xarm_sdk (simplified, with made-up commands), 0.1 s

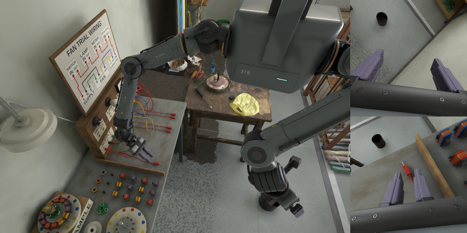R 346 -442 59, 6 69 -72, 99 -11 -1, 24. L 457 153 387, -22 48 -85, 67 71 22, 94. Camera 771 -65 1040, -59 -28 -76, -39 92 -4
right.set_servo_cartesian([345.9, -441.8, 59.5, -178.9, -44.2, 83.2])
right.set_gripper_position(218)
left.set_servo_cartesian([457.1, 152.6, 386.9, 165.4, -28.3, 143.4])
left.set_gripper_position(850)

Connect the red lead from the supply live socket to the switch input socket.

right.set_servo_cartesian([344.7, -439.7, 53.4, -180.4, -45.0, 85.7])
left.set_servo_cartesian([457.1, 152.4, 386.9, 165.4, -28.3, 143.5])
